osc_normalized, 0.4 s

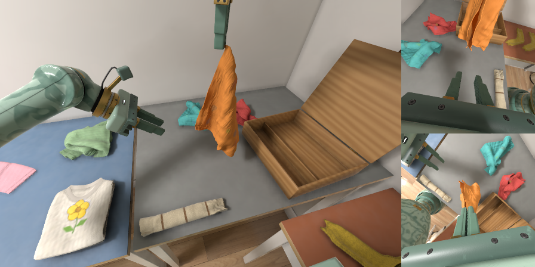R 518 -150 400, 0 0 -100, 84 -54 0, 1. L 514 12 201, -1 -74 -67, -100 1 1, 28. Base. Head -14 46. Camera 175 -20 502, 68 -17 -72, -25 -97 0

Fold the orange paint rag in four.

[0.000, 0.000, 0.000, 0.000, 0.000, 0.000, 0.98, 0.000, 0.000, 0.000, 0.000, 0.000, 0.000, 0.50, 0.000, 0.000, 0.000, 0.000, 0.000]
